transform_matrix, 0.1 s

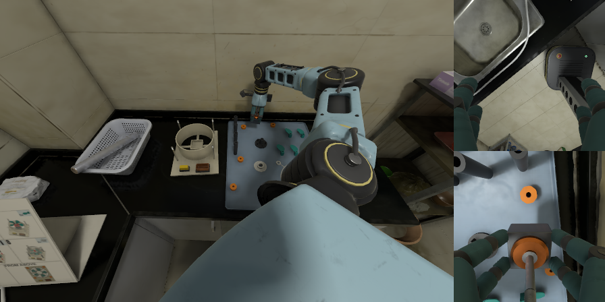R 410 -623 100, 0 0 -100, 50 -86 0, 43, tips 19 -29 130, 19 30 131, -19 30 131, -19 -30 131. L 231 390 330, 0 0 -100, 0 -100 0, 112, tips 19 66 131, 19 -66 131, -19 -66 131, -19 66 131. Base. Head -48 51. Camera 102 -58 598, 42 -46 -78, -74 -67 0
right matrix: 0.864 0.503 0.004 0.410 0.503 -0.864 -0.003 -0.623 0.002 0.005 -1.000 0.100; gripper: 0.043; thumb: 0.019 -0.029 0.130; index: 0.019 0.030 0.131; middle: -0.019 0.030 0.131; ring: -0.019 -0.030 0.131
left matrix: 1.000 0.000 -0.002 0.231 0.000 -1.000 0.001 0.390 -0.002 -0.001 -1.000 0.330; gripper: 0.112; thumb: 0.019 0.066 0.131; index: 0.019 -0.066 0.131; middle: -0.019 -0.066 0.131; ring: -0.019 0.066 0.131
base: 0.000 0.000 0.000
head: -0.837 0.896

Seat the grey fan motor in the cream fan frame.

right matrix: 0.837 0.547 0.003 0.441 0.547 -0.837 -0.002 -0.560 0.001 0.004 -1.000 0.133; gripper: 0.029; thumb: 0.019 -0.005 0.123; index: 0.019 -0.007 0.115; middle: -0.019 -0.007 0.115; ring: -0.019 0.008 0.115
left matrix: 1.000 0.000 -0.001 0.231 0.000 -1.000 -0.001 0.391 -0.001 0.001 -1.000 0.330
